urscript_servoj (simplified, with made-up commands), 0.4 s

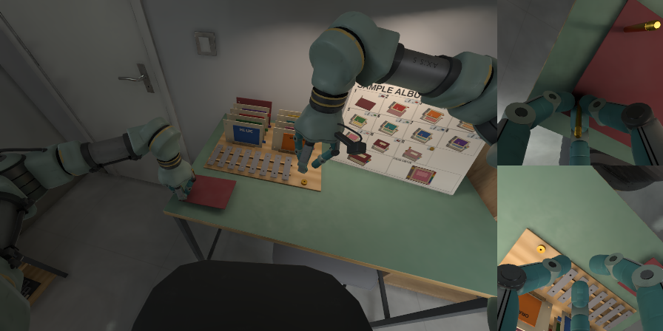R joints 100 32 -81 111 -121 125 128, 436 -116 227, 0 0 -100, 0 100 0, 22, tips 0 -19 147, 16 9 147, -16 9 147. L joints 74 47 -82 108 -137 108 -16, 469 238 27, 0 0 -100, 75 -66 0, 2, tips 0 8 146, 12 -8 148, -5 -3 145. Torso joints 405. Base. Camera 107 5 560, 68 4 -73, 5 -100 0
right: servoj([1.7414, 0.5501, -1.4075, 1.9396, -2.1055, 2.1782, 2.2310])
right: rq_move(216)
right: set_thumb([0.000, -0.019, 0.147])
right: set_index([0.016, 0.009, 0.147])
right: set_middle([-0.016, 0.009, 0.147])
left: servoj([1.2830, 0.8231, -1.4389, 1.8898, -2.3913, 1.8846, -0.2729])
left: rq_move(251)
left: set_thumb([0.000, 0.008, 0.146])
left: set_index([0.012, -0.008, 0.148])
left: set_middle([-0.005, -0.003, 0.145])
set_torso([0.405])
set_base([0.000, 0.000, 0.0000])

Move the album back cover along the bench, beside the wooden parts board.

right: rq_move(217)
left: servoj([1.3644, 0.8315, -1.4243, 1.9264, -2.3531, 1.9644, -0.2620])
left: rq_move(255)
left: set_thumb([0.000, -0.004, 0.139])
left: set_index([-0.006, 0.005, 0.135])
left: set_middle([0.007, 0.004, 0.137])
